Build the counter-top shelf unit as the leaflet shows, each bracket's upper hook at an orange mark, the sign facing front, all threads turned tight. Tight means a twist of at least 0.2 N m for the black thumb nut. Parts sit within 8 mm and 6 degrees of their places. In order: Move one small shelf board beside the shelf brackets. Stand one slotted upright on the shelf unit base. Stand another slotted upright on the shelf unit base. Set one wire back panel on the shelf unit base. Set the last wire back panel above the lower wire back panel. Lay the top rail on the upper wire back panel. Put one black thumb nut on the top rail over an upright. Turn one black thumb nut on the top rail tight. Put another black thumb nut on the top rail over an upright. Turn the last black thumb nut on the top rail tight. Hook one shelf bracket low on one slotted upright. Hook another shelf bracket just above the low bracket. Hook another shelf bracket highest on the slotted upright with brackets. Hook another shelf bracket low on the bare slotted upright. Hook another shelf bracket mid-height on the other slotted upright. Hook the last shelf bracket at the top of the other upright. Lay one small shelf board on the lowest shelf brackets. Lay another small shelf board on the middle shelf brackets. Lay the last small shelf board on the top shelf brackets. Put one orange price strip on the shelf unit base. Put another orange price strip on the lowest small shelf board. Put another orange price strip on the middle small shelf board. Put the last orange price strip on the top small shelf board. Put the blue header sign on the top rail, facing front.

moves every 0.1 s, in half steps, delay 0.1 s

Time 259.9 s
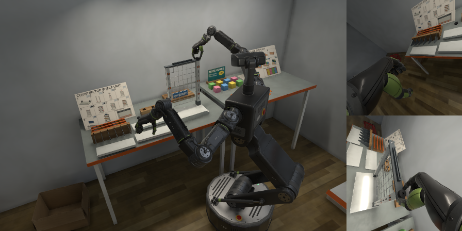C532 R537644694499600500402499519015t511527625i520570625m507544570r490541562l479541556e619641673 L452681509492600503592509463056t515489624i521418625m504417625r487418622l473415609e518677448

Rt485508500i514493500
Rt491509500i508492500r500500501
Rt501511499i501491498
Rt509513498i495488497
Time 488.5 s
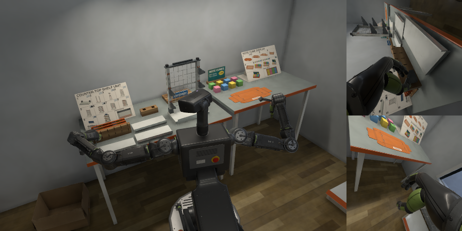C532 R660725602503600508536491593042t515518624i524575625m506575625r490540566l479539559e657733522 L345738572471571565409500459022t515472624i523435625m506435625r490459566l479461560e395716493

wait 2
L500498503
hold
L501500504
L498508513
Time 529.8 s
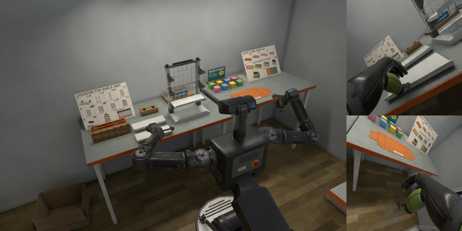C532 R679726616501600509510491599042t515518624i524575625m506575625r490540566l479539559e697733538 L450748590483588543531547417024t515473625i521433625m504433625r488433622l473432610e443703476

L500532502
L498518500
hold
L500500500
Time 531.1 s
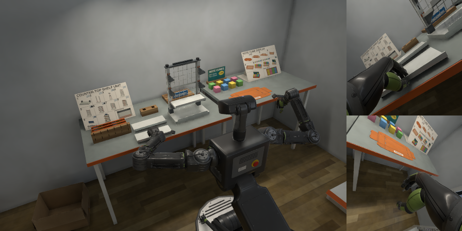C532 R679726616501600509510491599042t515518624i524575625m506575625r490540566l479539559e697733538 L451753590483589543531547417005t515464624i521445626m504444625r488444622l472445609e443705477

Li500505500m500505500
Lt500495499i499503499m500500499r500502499l500502500
L498500500t501486496i499507497m500501498
Lt502478492i498511494m500503497r500503499
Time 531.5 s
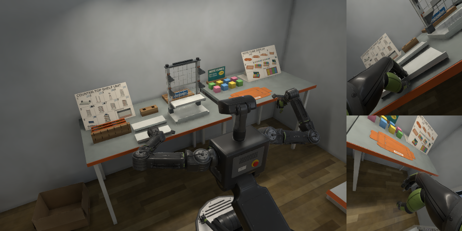C532 R679726616501600509510491599042t515518624i524575625m506575625r490540566l479539559e697733538 L451753590483589543531547417002t515465624i521448626m504447624r488446622l472448609e443705477

Lt502477491i499511494m500504498r500503499
Lt502476491i499513494m500505498l500502500
Lt503478492i500512495m500506498r501504498
L500496502
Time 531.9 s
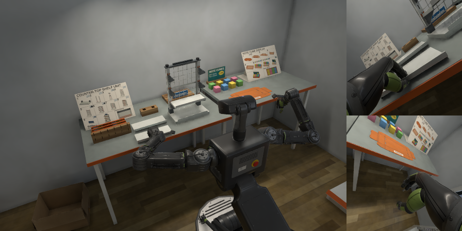C532 R679726616501600509510491599042t515518624i524575625m506575625r490540566l479539559e697733538 L451753590482589543531546417000t515462624i522448625m504447625r487446622l472449610e443705477

L500486500e500490498
L500472500e501484494
L500464500
L500464500
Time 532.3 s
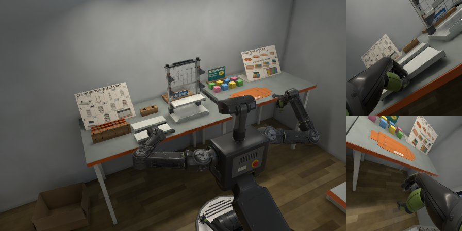C532 R679726616501600509510491599042t515518624i524575625m506575625r490540566l479539559e697734538 L451748590483589543531546417000t516462624i523448626m504448625r488447621l472450609e443703476

L500462500
L500464500t501479491m501506497r500502499
L508460500502500500500
L522454502
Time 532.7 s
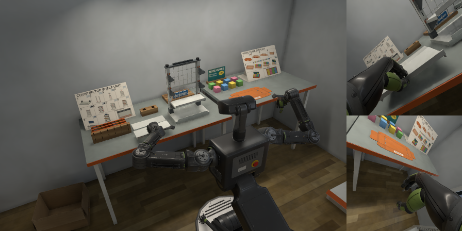C532 R679726616501600509510491599042t515518624i524575625m506575625r490540566l479539559e697733538 L451741590483589543531546417000t516462624i523448626m504448625r488447621l472451609e443700476

L552452507504502501500
L578452511e506468534
L591448515e510460550
L595446516502500500500e514456557
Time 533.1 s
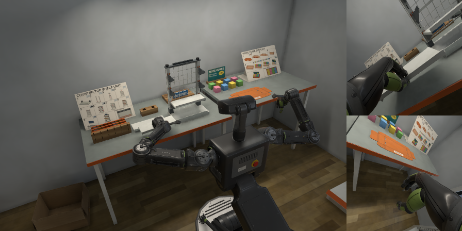C532 R679726616501600509510491599042t515518624i524575625m506575625r490540566l479539559e697733538 L466731592483588544530548417000t516461624i523448626m504448625r488447621l472451609e444694482

L592444519504500501500e520454561
L587438524e527448565
L583434529e533446566
L580432533502502500500e539446566
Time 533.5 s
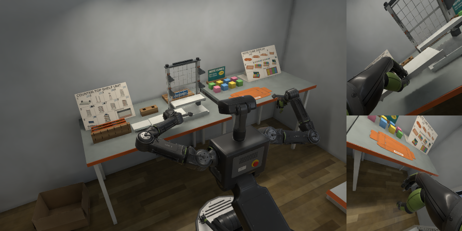C532 R679726616501600509511491599042t515518624i524575625m506575625r490540566l479539559e697733538 L485718597482587545530549418000t516461624i523448626m504448625r488447621l472451609e450683496

L580432535504502501500e546446563
L578432536e551448560
L577434538504500499500e556452557
L577432540t500479491m500507496e561454554
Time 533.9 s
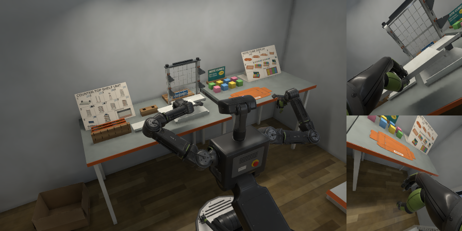C532 R679726616501600509511491599042t515518624i524575625m506575625r490540566l479539559e697733538 L505703607483586547530550419000t516461624i523448626m504448625r488447621l472451609e461672510

L576434542504502501500e565458554
L576434542506502501500e568462550
L576436544e572466549
L570436549504500501500e575472548
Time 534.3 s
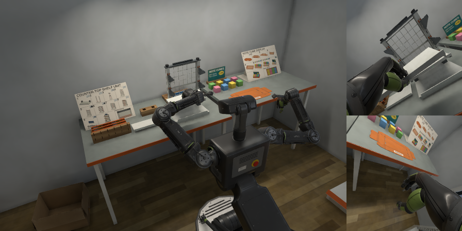C532 R679726616501600509510491599042t515518624i524575625m506575625r490540566l479539559e697733538 L520691615483586549529552419000t516461624i523448626m504448624r488447621l472451609e476664521

L554442565504500501500e572484549
L531454582506502501500l501501499e566500550
L500470591e552514548
L475482591e542524546
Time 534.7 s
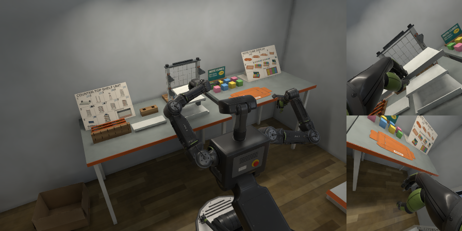C532 R679726616501600509511491599042t515518624i524575625m506575625r490540566l479539559e697733538 L527681635482585550528553420000t516462624i523448626m504448624r488447621l473451609e490663531

L468488577504500501500e534524537
L476492556e526518527
L487494528
hold
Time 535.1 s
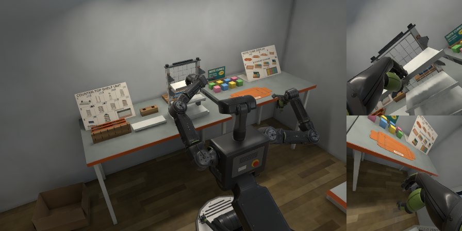C532 R679726616501600509510491599042t515518624i524575625m506575625r490540566l479539559e697733538 L524680645482585550528553420000t516461624i523448626m504448624r488447621l473451609e495667537

L497498497504500501500
hold
hold
hold
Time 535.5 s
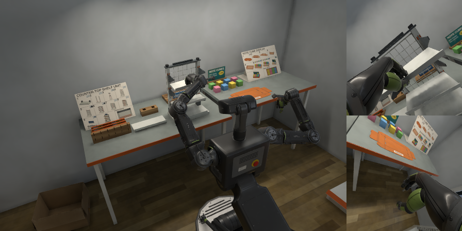C532 R679726616501600509510491599042t515518624i524575625m506575625r490540566l479539559e697733538 L524681645482584551528554421000t516461624i523448626m504448624r488447621l473451609e495667537

Lt499479491
hold
L499494496
hold
Lm501508495
hold
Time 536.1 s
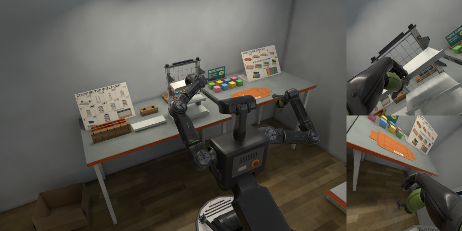C532 R679726616501600509510491599042t515518624i524575625m506575625r490540566l479539559e697733538 L524680645482584551528554421000t516462624i523448626m504448624r488447621l473451609e495667537

hold
L498506501496500501500
L498514508492500500500
L501520511490498499500
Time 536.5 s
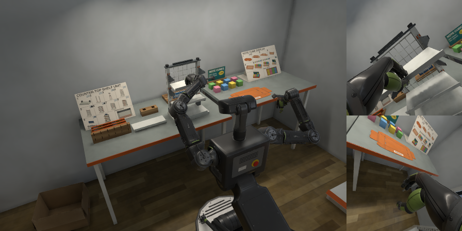C532 R679726616501600509510491599042t515518624i524575625m506575625r490540566l479539559e697733538 L523682646482586548528552419000t516462624i523448626m505448624r488447621l473451609e496668538

L500516508491498502500
L499508504496500501500
hold
hold
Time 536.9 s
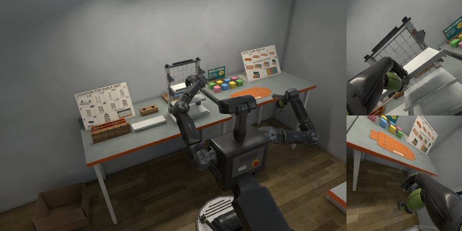C532 R679726616501600509511491599042t515518624i524575625m506575625r490540566l479539559e697733538 L524685647481588544528548417000t516462624i523448626m505448624r488447621l473451609e498669540

Lm500508496r500501500l501500500
hold
hold
L498496500m500508495r500503499l501500500
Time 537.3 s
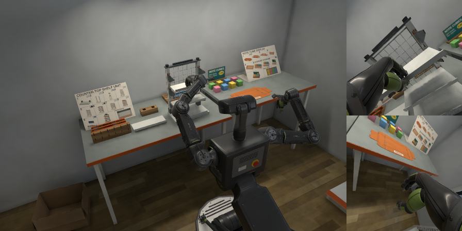C532 R679726616501600509510491599042t515518624i524575625m506575625r490540566l479539559e697733538 L524685647481588544528548417000t516462624i523448626m504448624r487446622l474451609e498669540

L497500503l499499500
L497502505
L494502507
L494502507
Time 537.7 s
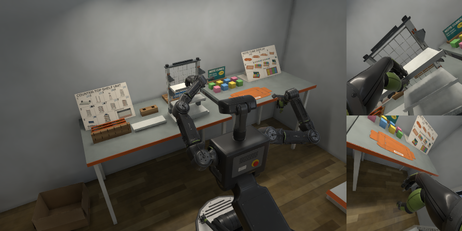C532 R679726616501600509510491599042t515518624i524575625m506575625r490540566l479539559e697733538 L523686649481588544528548417000t516462624i523448626m503448624r487447621l473450609e499670541

L497502505
L497504505
L494504507500500502500
L494502507
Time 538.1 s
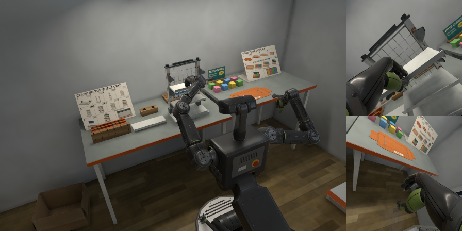C532 R679726616501600509510491599042t515518624i524575625m506575625r490540566l479539559e697733538 L522688651481588544528547417000t516462624i523448626m503448624r487447621l473450609e499672542

L495502505500500500500
L495502505500500498500
L495502503499500498500
L498504501498500500500e506514510
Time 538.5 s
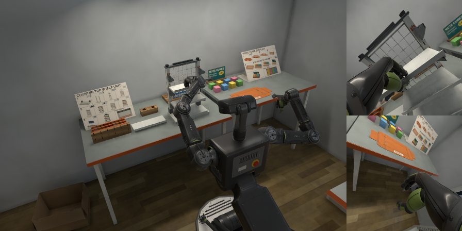C532 R679726616501600509510491599042t515518624i524575625m506575625r490540566l479539559e697733538 L521689652482589542528546416000t516462624i523448626m503448624r487447621l473450609e500673543

L498506500498500500500e502516509
L499510498500500500500
L499508498504500501500
L499510498505500503500
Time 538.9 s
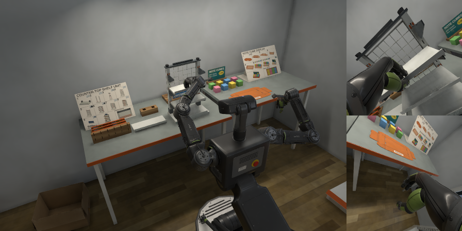C532 R679726616501600509510491599042t515518624i524575625m506575625r490540566l479539559e697733538 L521692652482589542528546416000t515462624i523448626m503448624r487447621l473450609e499676544

L499508498t499479491m501509495
hold
L499498496502500500500
hold
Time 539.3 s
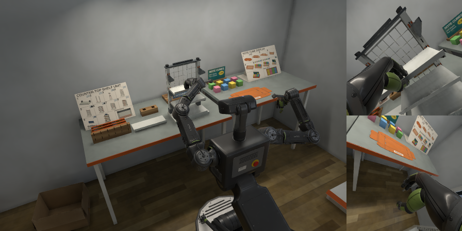C532 R679726616501600509510491599042t515518624i524575625m506575625r490540566l479539559e697733538 L521693652481588544528547416000t515462624i523448626m503448624r487447621l473450609e498676544

L499496498
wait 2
L499498498t499489496i498506497m501505497r500501500
Lt500499500i500501500m500501500r500501500
Lt500502500i500498500m500498500r500498500l500498500
Lt500504500i501496500m500496500r500495500l500495500
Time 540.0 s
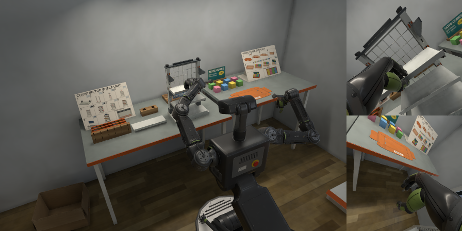C532 R679726616501600509510491599042t515518624i524575625m506575625r490540566l479539559e697733538 L521693652481588544528548417002t515464624i522446626m503447624r487446622l473449609e498676544

Lt500510499i501487499m499487500r500486501l499484501
Lt500513499i500485499m500487500r501491499
Lt500507500i499490500m501490501r500491500l500490500
Li498497500l501494500
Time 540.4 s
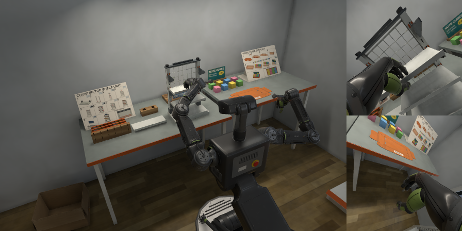C532 R679726616501600509510491599042t515518624i524575625m506575625r490540566l479539559e697733538 L521693652481588544528548417026t515474624i522432625m503434625r487435621l472435609e498676544

L501490494t500498501
L503472486r500499500
L510462468
L519468441
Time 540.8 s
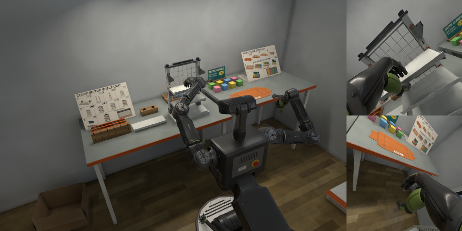C532 R679726616501600509510491599042t515518624i524575625m506575625r490540566l479539559e697733538 L523688648481588544528548417024t515473624i521433625m504433625r487433622l473432609e497673542

L504492427e454470462
L467524428499498498500
L435548438
L422558449499498498500
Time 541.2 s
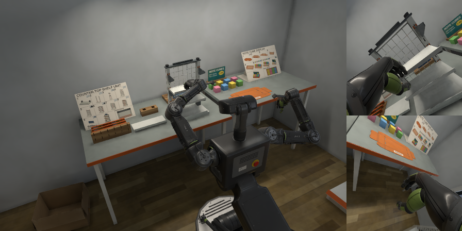C532 R679726616501600509510491599042t515518624i524575625m506575625r490540566l479539559e697733538 L515693633481588544529548417024t515473624i521433625m504433625r487433622l473432609e483671533

L420560457e424524456
L419562461498498500500e433526456
L416560466e437532457
L414560472499496498500e442536459
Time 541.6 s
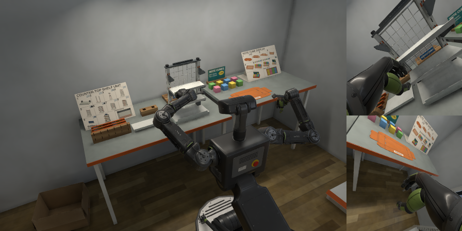C532 R679726616501600509510491599042t515518624i524575625m506575625r490540566l479539559e697733538 L498706625481588544530548417024t515473624i521433625m504433625r487433622l473432609e467677524

L412560480e448538460
L410560488500498500500e455540464
L409558493500498500500e461540465
L408558497e467540469
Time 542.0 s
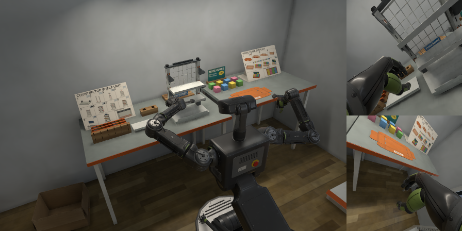C532 R679726616501600509510491599042t515518624i524575625m506575625r490540566l479539559e697733538 L481718623481588543532547418024t515473624i521433625m504433625r487433622l473432609e457686515

L407554499500498498500e471540474
L406554503500496498500e477536478
L408556504e482534483
L408556504502498500500e484534483
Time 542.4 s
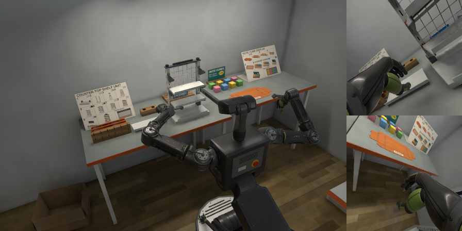C532 R679726616501600509510491599042t515518624i524575625m506575625r490540566l479539559e697733538 L462730624481588543534547418024t515473624i521433625m504433625r487433622l473432609e452694510

L410554504502498500500
L412552505500496498500
L421544503
L440534501
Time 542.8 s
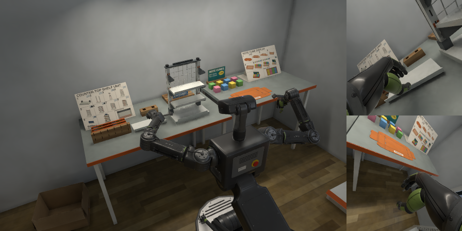C532 R679726616501600509510491599042t515518624i524575625m506575625r490540566l479539559e697733538 L442742625481588543536547419024t515473624i521433625m504433625r487433622l473432609e450700508

L463520501
L484508500
hold
hold
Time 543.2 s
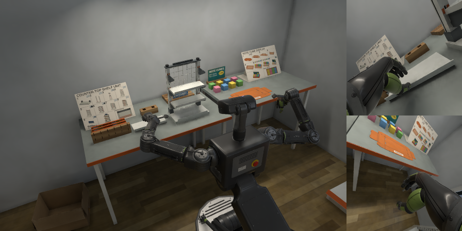C532 R679726616501600509510491599042t515518624i524575625m506575625r490540566l479539559e697733538 L438744625481588543536547419024t515473624i521433625m504433625r487433622l473432609e449702508

hold
hold
L505518503
L509534504500502500500
L507540504e502516509
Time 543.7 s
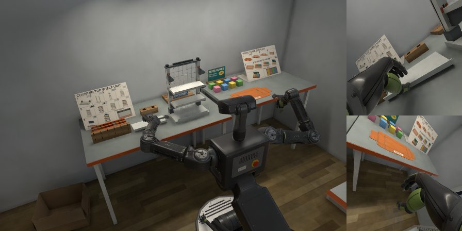C532 R679726616501600509510491599042t515518624i524575625m506575625r490540566l479539559e697733538 L440748626481588543535547419024t515473624i521433625m504433625r487433622l473432609e449704509

L501532502
L500520500
hold
L499498498500500502500
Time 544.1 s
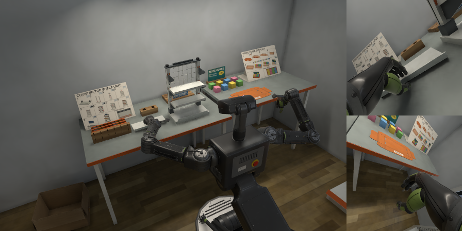C532 R679726616501600509510491599042t515518624i524575625m506575625r490540566l479539559e697733538 L440753626481588543535547419024t515473624i521433625m504433625r487433622l473432609e450706510

Lt500495500i500504500m500505500r500505500l500505500
hold
Lt500495500i500505500m500505500r500505500l500505500
Lt500495500i500505500m500505500r500505500l500506500
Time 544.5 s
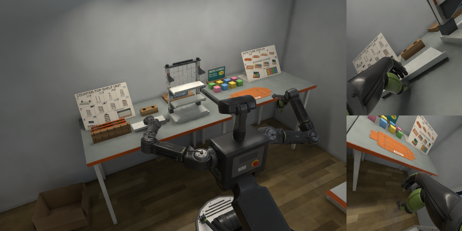C532 R679726616501600509510491599042t515518624i524575625m506575625r490540566l479539559e697733538 L440753626480588543535547419015t515468624i521437625m504438625r487438622l473436609e450706510

Lt500496500i500505500m500505500r500505500l500506500
Lt500496500i500505500m500505500r500505500l500506500
Lt499495500i500505500m500505500r500505500l500506500
Lt499495500i500505500m500505500r500506500l500505500
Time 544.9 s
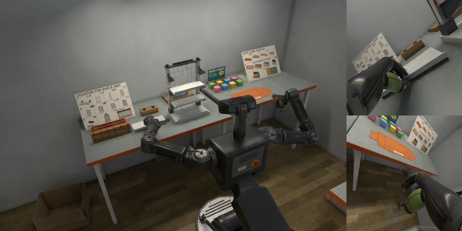C532 R679726616501600509510491599042t515518624i524575625m506575625r490540566l479539559e697733538 L440753626481588543535547419005t515463625i521443625m504444625r487443622l472444610e450706510

Lt500495500i500505500m500505500r500501500
Lt500498499m500501499r501502499l500503500
Lt501490496i499504498m500502498r501504498
Lt502482493i499508496m501505497
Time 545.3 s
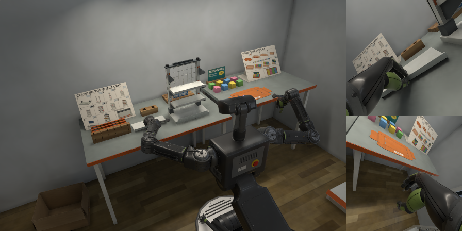C532 R679726616501600509510491599042t515518624i524575625m506575625r490540566l479539559e697733538 L440753626481588543535547419001t515461624i521446626m504445625r487444622l472448610e450706510

Lt503476490i499511495m501507497
hold
L498496500r501505498
L498484500i499511495
L500470500t502479491
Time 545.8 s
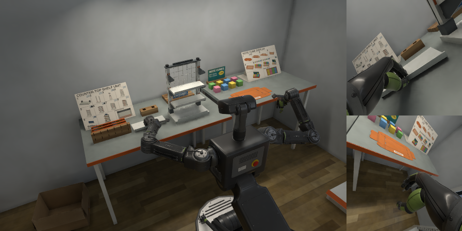C532 R679726616501600509510491599042t515518624i524575625m506575625r490540566l479539559e697733538 L440751626481589542535546418000t515460624i521446625m504446625r488445622l472448610e450706510

L500462500
L500462498
L500462498i499515494r500501499
L501460496
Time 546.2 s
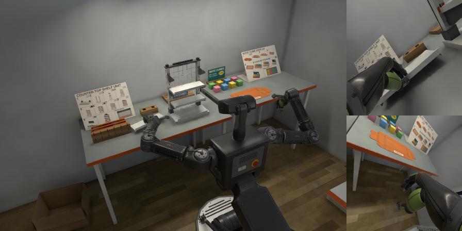C532 R679726616501600509510491599042t515518624i524575625m506575625r490540566l479539559e697733538 L440745626481589542535546419000t516459624i520444626m504446625r488447621l472448610e450702510

L504456491e500474492
L515450481
L532440463
L547432444502502499500
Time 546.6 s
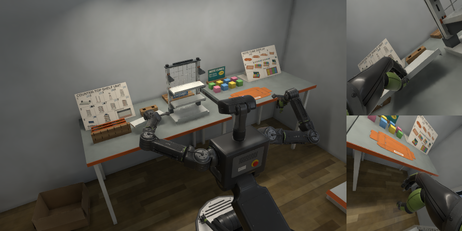C532 R679726616501600509510491599042t515518624i524575625m506575625r490540566l479539559e697733538 L444735622480589542535546419000t516459624i520444626m504446625r488446621l472448610e449697505

L556428434504502499500
L557428430e491470444
L558428432502502500500
L558428434t500480492m500506497r500501500
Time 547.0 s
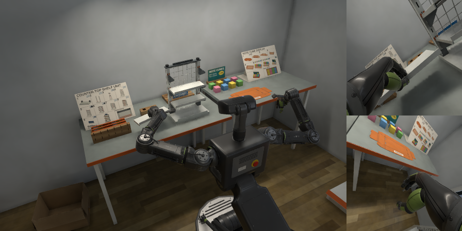C532 R679726616501600509510491599042t515518624i524575625m506575625r490540566l479539559e697733538 L458718606481588545534548419000t516459624i520444626m504446625r488446621l472448610e447691493

L560428435502502500500
L561426439
L567422457502502500500e511460488
L574418477e520446509
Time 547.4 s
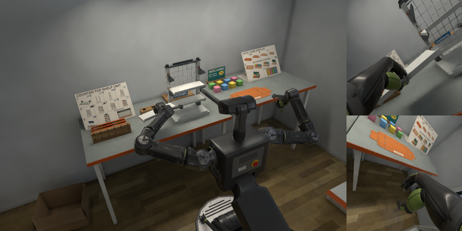C532 R679726616501600509510491599042t515518624i524575625m506575625r490540566l479539559e697733538 L469704596481587546533550420000t516459624i520444626m504446625r488446621l472448610e447685487

L579416497502502500500
L578416511502502500500
L573416522502502500500
L571418530502502500500e549440550
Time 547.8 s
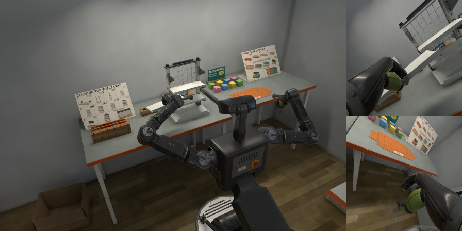C532 R679726616501600509511491599042t515518624i524575625m506575625r490540566l479539559e697733538 L488685598481586547532550420000t516459624i520444626m504446625r488446621l472448610e455673495

L570420534e556440549
L569418536504502501500e560446550
L568420540e563452551
L565422543504502501500e570456551
